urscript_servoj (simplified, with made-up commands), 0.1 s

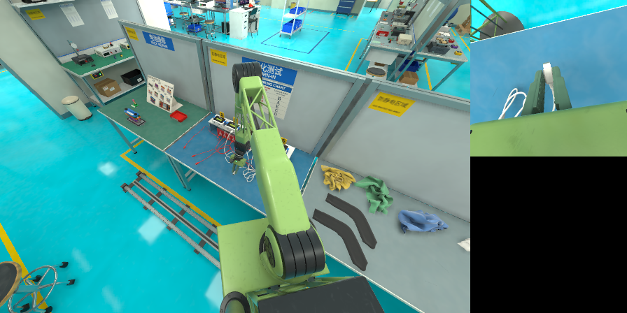R joints 0 70 114 -135 -27 -6, 639 80 70, -39 31 -87, 63 77 0, 15. Torso joints 974. Base. Head -10 52. Camera 14 182 1088, 61 -11 -79, -17 -99 0
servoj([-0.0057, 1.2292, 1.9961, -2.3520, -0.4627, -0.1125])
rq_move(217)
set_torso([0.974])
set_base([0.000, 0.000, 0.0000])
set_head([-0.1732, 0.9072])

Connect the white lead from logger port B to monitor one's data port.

servoj([-0.0125, 1.1884, 1.9884, -2.1739, -0.5325, -0.0500])
rq_move(255)
set_base([0.000, 0.000, -0.0003])
